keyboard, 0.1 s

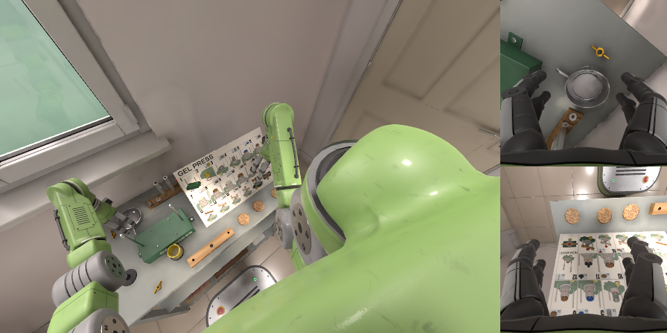R 81 587 426, 0 100 0, -79 0 -61, 126, tips 18 -74 147, 18 74 147, -18 74 147, -18 -74 147. L -553 742 254, 1 100 -2, -93 2 37, 112, tips 19 64 146, 18 -64 147, -18 -63 147, -18 64 147. Base. Camera 814, 0 81 59, 100 0 0

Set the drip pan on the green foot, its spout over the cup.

L> d3 f5 w8 q3 x1
